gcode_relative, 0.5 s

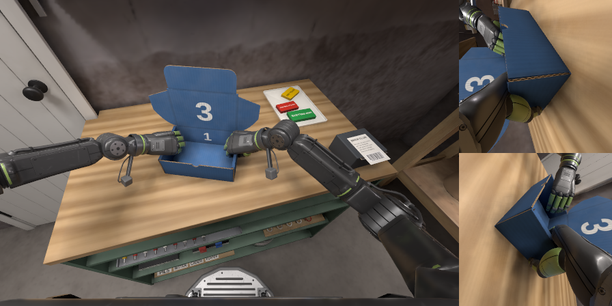R 511 -27 24, 38 4 -92, 10 99 9, 4, tips 16 39 122, 21 58 124, 4 58 124, -12 59 121, -28 60 109. L 549 201 26, 71 -2 -70, 3 100 0, 5, tips 12 -37 124, 20 -56 124, 4 -58 124, -13 -58 122, -27 -64 109. Base. Head 0 52. Camera 96 1 560, 62 0 -78, 0 -100 0

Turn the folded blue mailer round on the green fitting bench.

T1 G91 G1 X6.2 Y-1.1 Z3.4 A-5.8 B-16.4 C-1.8 S0.0
T1 M100 (thumb) -0.1 -2.3 1.7
T1 M100 (index) 0.4 1.8 1.3
T1 M100 (middle) -0.3 0.0 0.9
T1 M100 (ring) 0.2 1.0 0.2
T2 G91 G1 X-0.2 Y0.4 Z0.1 A0.0 B0.0 C0.0 S0.0
